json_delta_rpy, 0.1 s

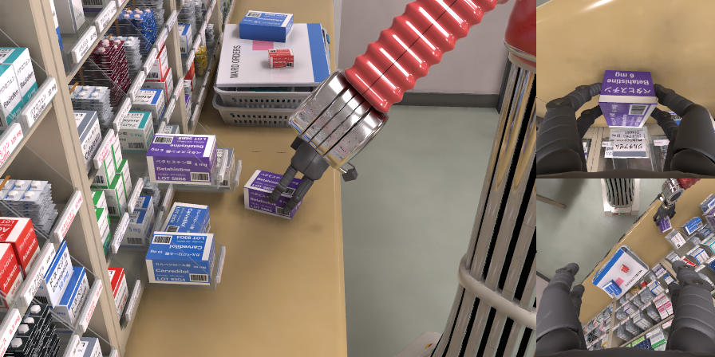R 516 50 642, 0 0 -100, 0 100 0, 126, tips 18 -74 147, 18 74 147, -18 74 147, -18 -74 147. L 397 312 43, 42 22 -88, -46 89 0, 65, tips 18 43 146, 18 -38 146, -18 -38 146, -18 42 147. Camera -354 1009 806, 62 -53 -58, -65 -76 -1

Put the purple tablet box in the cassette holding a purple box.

{"left": {"position": {"x": -2.2, "y": -2.2, "z": 6.1}, "grip": 0.40}}
